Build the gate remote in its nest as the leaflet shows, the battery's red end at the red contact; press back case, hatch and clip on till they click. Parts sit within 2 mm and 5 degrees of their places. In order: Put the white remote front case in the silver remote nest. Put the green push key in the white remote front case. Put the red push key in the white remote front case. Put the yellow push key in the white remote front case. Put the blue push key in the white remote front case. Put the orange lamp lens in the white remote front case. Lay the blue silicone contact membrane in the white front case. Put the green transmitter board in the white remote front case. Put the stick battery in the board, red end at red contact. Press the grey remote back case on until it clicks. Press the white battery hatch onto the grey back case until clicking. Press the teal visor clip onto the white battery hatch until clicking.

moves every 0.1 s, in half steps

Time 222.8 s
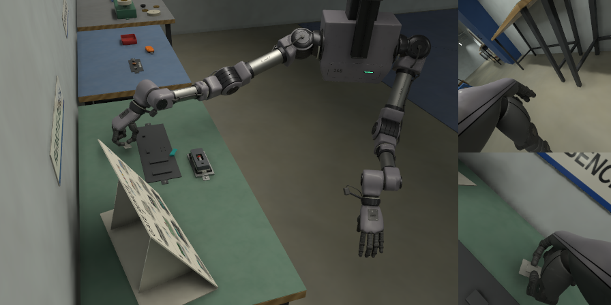C534 R404710568494600495413492452002t515533609i522556610m505545564r488542557l473539553e499669622 L620768503500600500511500599096t515512623i526395624m505394625r484394622l460398603e659713601

R512488496498502502500
R525476494495504507500
R539478493490506514500
R547484490485506519500
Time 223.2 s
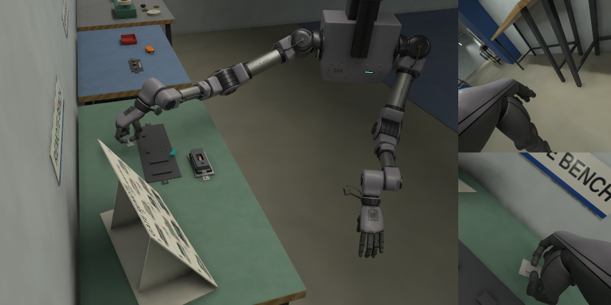C534 R408706567488599492412485455002t515533609i522556610m505545564r488542557l473539553e497675635 L620768503500600500511500599096t515512623i526395624m505394625r484394622l460398603e659713601

R551488488483506521500
R560486484480508524500
R575486477474510527500
R587490475474508527500
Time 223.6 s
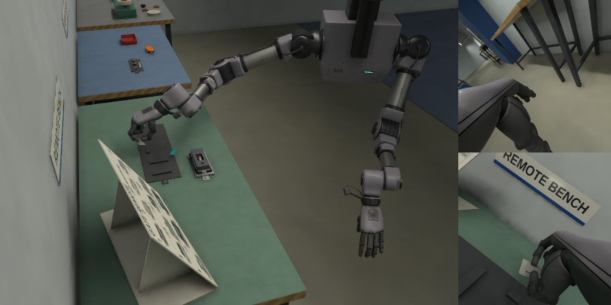C534 R420703563469593480414464465002t515533609i522556610m505545564r488542557l473539553e493672656 L619768503500600500511500599096t515512623i526395624m505394625r484394622l460398603e659713600

R601494471477510520500
R610494468480512511500
R612494465491514495500
R610494464505514479500
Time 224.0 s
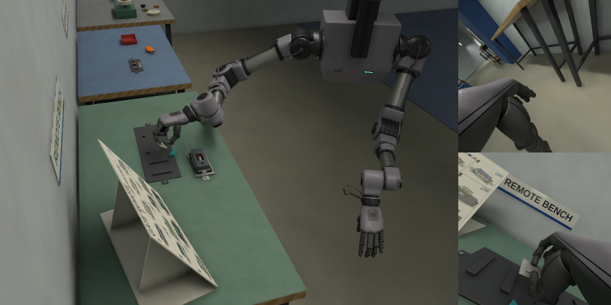C534 R443702557460587471415453478002t515533609i522556610m505545564r488542557l473539553e499684657 L620768503500600500511500599096t515512623i526395624m505394625r484394622l460398603e659713601

R601498463516514465500
R593500462525514457500
R582504466527512455500
R564506471526510459500
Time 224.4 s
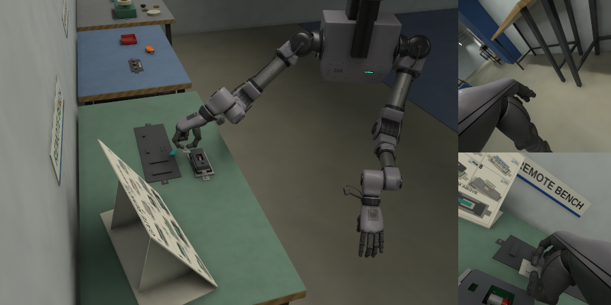C534 R463703550484598488403482482002t515533609i522556610m505545564r488542557l473539553e513699631 L620768503500600500511500599096t515512623i526395624m505394625r484394622l460398603e659713601

R549508480523508468500
R540508483518506475500
R533510489510504486500t502505497i500496498
R527510491505504493500
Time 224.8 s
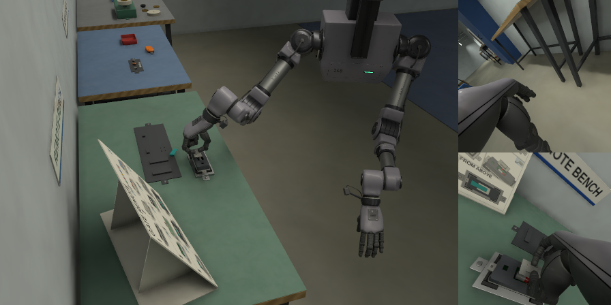C534 R473704547502600500401502486002t515533609i522556610m505545564r488542557l473539553e521698616 L620768503500600500511500599096t515512623i526395624m505394625r484394622l460398603e659713601

R515508495
hold
hold
hold
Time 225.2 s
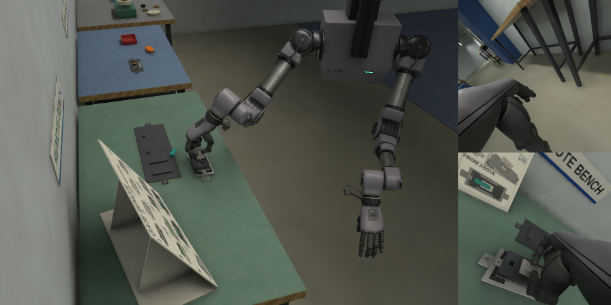C534 R475705546503600501401503487002t516533608i522556610m505545564r488542557l473539553e523699615 L620768503500600500511500599096t515512623i526395624m505394625r484394622l460398603e659713601

R498502502499496506500
R498504502498494511500
R500506502
R500506500
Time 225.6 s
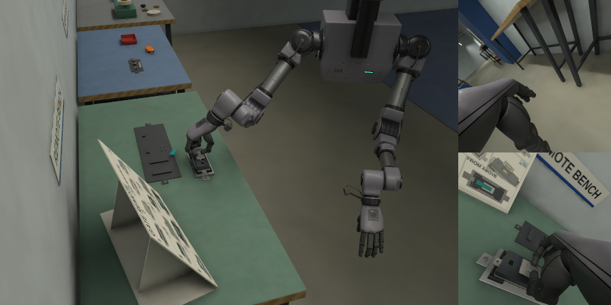C534 R475706547498600500401498484002t516533608i522556610m505545564r488542557l473539553e523701617 L620768503500600500511500599096t515512623i526395624m505394625r484394622l460398603e659713601

R500506498
R500506500
hold
R500502500
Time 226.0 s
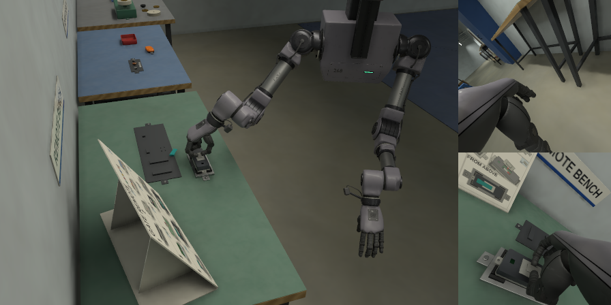C534 R475707547498600500401498484002t516533608i522556610m505545564r488542557l473539553e523701617 L620768503500600500511500599096t515512623i526395624m505394625r484394622l460398603e659713601

hold
hold
Rt501507497i500494497m500500501
Rt501512495i499489494r500500501
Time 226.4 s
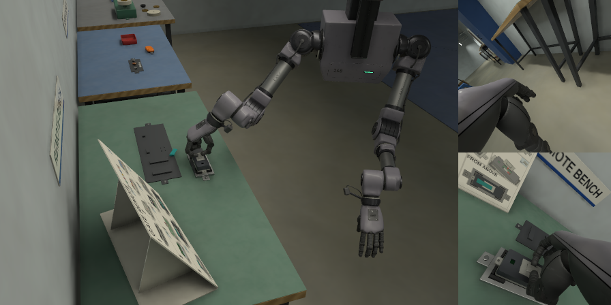C534 R475707547498600500401498484002t516533608i522556610m505545564r488542557l473539553e524701617 L620768503500600500511500599096t515512623i526395624m505394625r484394622l460398603e659713601

R500506502t503517491i499485490
R500510502i499484490m500500499r500501499l500501499
R502514502t503518491m500500498
R503520504l500501499
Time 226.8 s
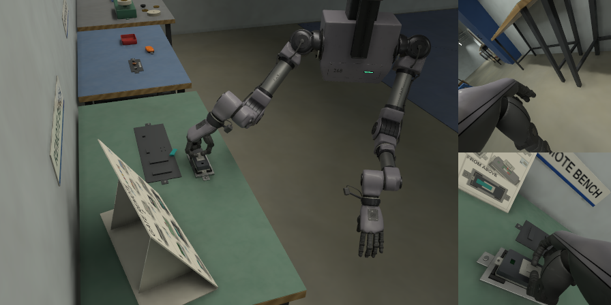C534 R475707547498600500401498484002t515533608i522556610m505545564r488543557l472540552e524701618 L619768503500600500511500599096t515512623i526395624m505394625r484394622l460398603e659713601

R503524504r500500499
R503528504
R505532505
R505534505
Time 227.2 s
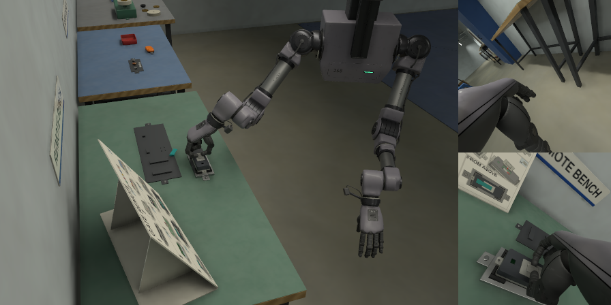C534 R475708547498600499401497484003t515533607i522556609m505545563r488543556l472540551e524702619 L619768503500600500511500599096t515512623i526395624m505394625r484394622l460398603e659713601

R505534505
hold
hold
hold
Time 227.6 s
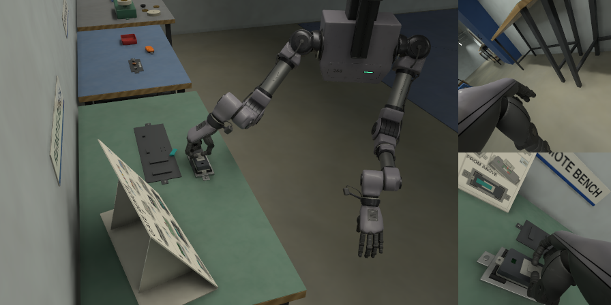C534 R475709547497600499401497484003t514532607i522556609m505545563r488543556l472540551e524702619 L619768502500600500511500599096t515512623i526395624m505394625r484394622l460398603e659713601

hold
hold
hold
hold
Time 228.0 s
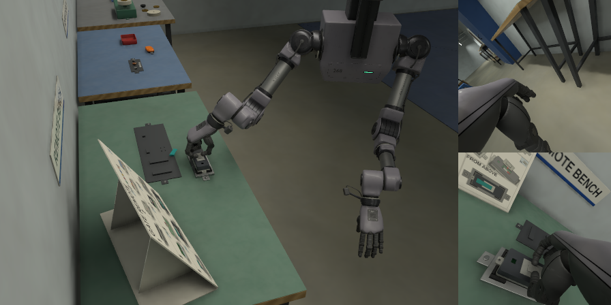C534 R475709547497600499401497484003t514532607i522556609m505545563r488543556l472540551e524702619 L619768502500600500511500599096t515512623i526395624m505394625r484394622l460398603e659713601

hold
hold
hold
hold
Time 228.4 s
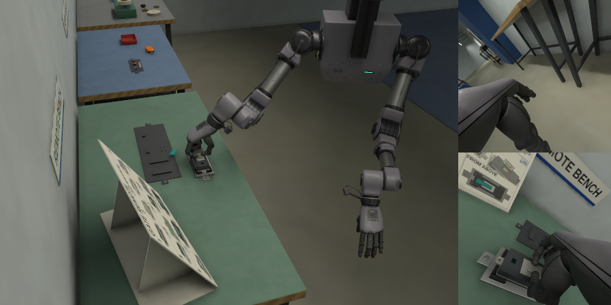C534 R475709547497600499401497484003t514532607i522556609m505545563r488543556l472540551e524702619 L619768502500600500511500599096t515512623i526395624m505394625r484394622l460398603e659713601

hold
hold
hold
hold
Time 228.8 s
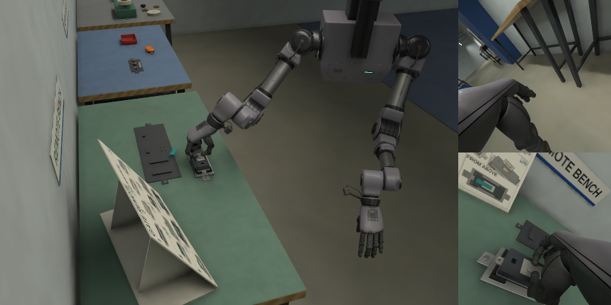C534 R475709547497600499401497484003t514532607i522556609m505545563r488543556l472540551e524702619 L619768502500600500511500599096t515512623i526395624m505394625r484394622l460398603e659713601

hold
hold
hold
hold
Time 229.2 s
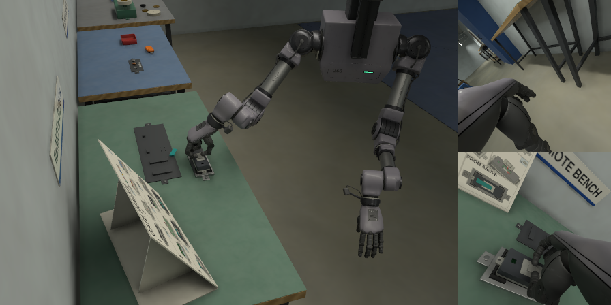C534 R475709547497600499401497484003t514532607i522556609m505545563r488543556l472540551e524702619 L619768502500600500511500599096t515512623i526395624m505394625r484394622l460398603e659713601

hold
hold
hold
hold
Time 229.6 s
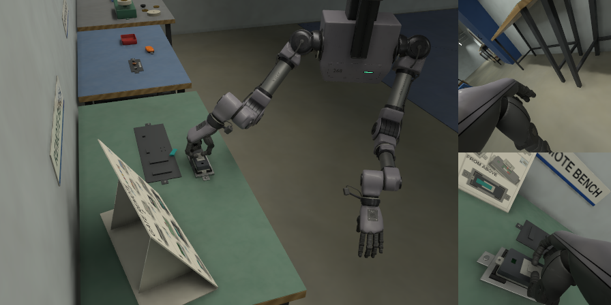C534 R475709547497600499401497484003t514532607i522556609m505545563r488543556l472540551e524702619 L619768502500600500511500599096t515512623i526395624m505394625r484394622l460398603e659713601

hold
hold
hold
hold
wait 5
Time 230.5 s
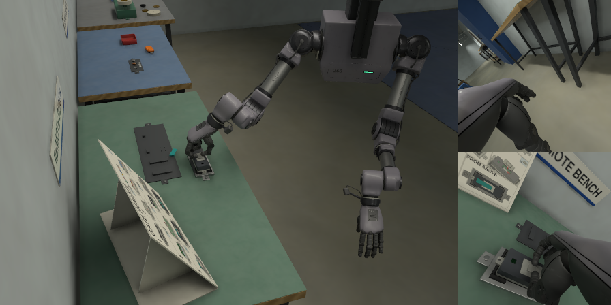C534 R475709547497600499401497484003t514532607i522556609m505545563r488543556l472540551e524702619 L619768502500600500511500599096t515512623i526395624m505394625r484394622l460398603e659713601

hold
hold
hold
hold
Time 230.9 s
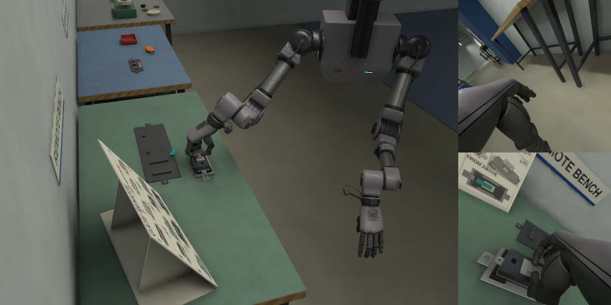C534 R475709547497600499401497484003t514532607i522556609m505545563r488543556l472540551e524702619 L619768502500600500511500599096t515512623i526395624m505394625r484394622l460398603e659713601

hold
hold
hold
hold
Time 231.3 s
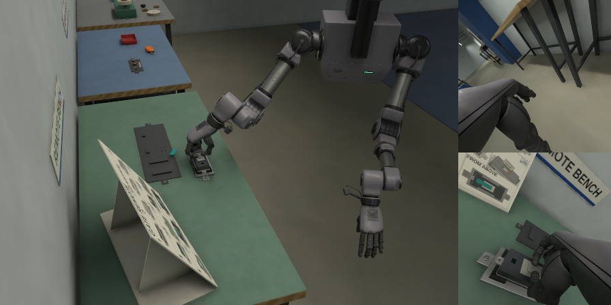C534 R475709547497600499401497484003t514532607i522556609m505545563r488543556l472540551e524702619 L619768502500600500511500599096t515512623i526395624m505394625r484394622l460398603e659713601

hold
hold
hold
hold
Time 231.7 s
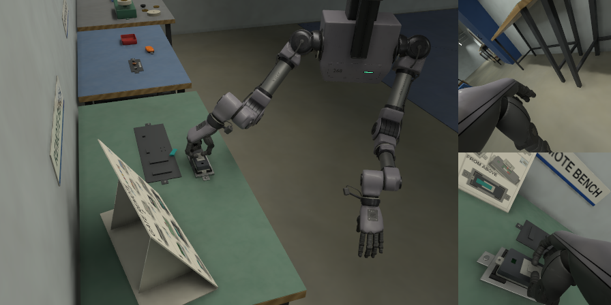C534 R475709547497600499401497484003t514532607i522556609m505545563r488543556l472540551e524702619 L619768502500600500511500599096t515512623i526395624m505394625r484394622l460398603e659713601

hold
hold
hold
hold
